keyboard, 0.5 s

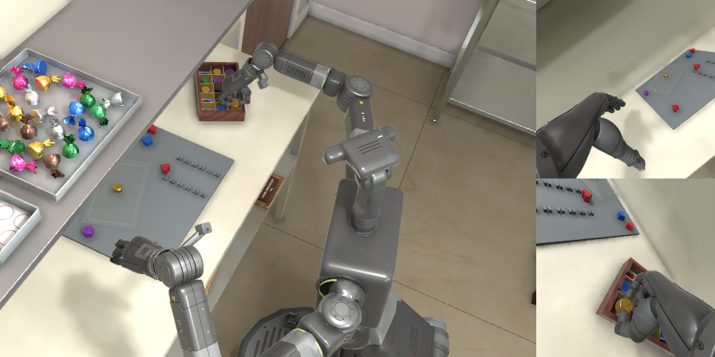R 87 1452 1471, 14 99 2, -98 14 -12, 13, tips 17 26 106, 18 65 108, 7 44 67, -10 41 60, -21 41 54. L -110 1229 716, -1 98 18, 83 11 -54, 96, tips 15 12 123, 21 -106 124, 4 -106 125, -13 -107 122, -28 -104 102. Base. Camera 1495, 11 77 62, 99 -13 0

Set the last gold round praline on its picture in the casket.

R> f3 x3 thumb 0 0 1 middle 0 0 -1 ring 0 1 -1
